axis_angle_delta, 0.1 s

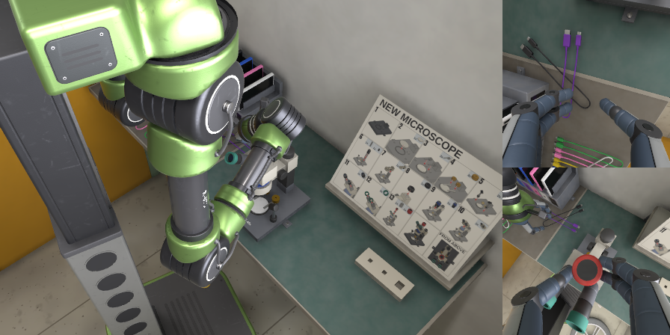R 344 59 1026, 28 33 -90, 78 -62 2, 32, tips 0 -24 144, 12 25 146, -12 25 146. L 340 314 826, 17 7 -98, -91 -37 -18, 38, tips 0 28 146, 12 -27 146, -12 -27 147. Base. Camera -59 -692 1991, 28 56 -78, 89 -45 0

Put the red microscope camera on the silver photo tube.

right position: 0.0 0.1 -0.5; gripper: 1.6; thumb: 0.0 3.6 -1.8; index: 0.0 -3.3 -1.4; middle: 0.0 -3.2 -1.4
left position: 0.0 0.0 0.0; gripper: 3.8; thumb: 0.0 0.0 0.0; index: 0.0 0.0 0.0; middle: 0.0 0.0 0.0
